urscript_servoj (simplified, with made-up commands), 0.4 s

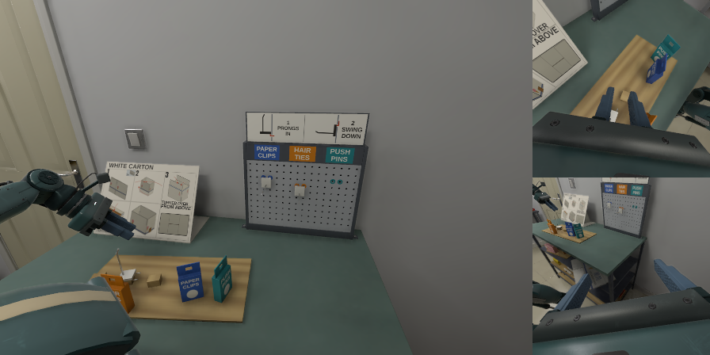R joints -4 47 32 119 -66 78 -60, 388 -293 250, 44 85 -28, 89 -38 26, 110. L joints 93 120 -90 79 126 -77 -74, 246 662 187, 60 -28 -75, -47 -88 -4, 26. Torso joints 403. Base. Head 39 21. Camera 101 59 531, 72 59 -36, 64 -77 0
right: servoj([-0.0724, 0.8159, 0.5653, 2.0739, -1.1487, 1.3691, -1.0489])
right: rq_move(0)
left: servoj([1.6315, 2.0990, -1.5683, 1.3743, 2.2021, -1.3486, -1.2991])
left: rq_move(195)
set_torso([0.403])
set_base([0.000, 0.000, 0.0000])
set_head([0.6880, 0.3643])

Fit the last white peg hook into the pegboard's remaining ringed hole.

left: servoj([1.5878, 2.0049, -1.5341, 1.0406, 2.1778, -1.6184, -1.5735])
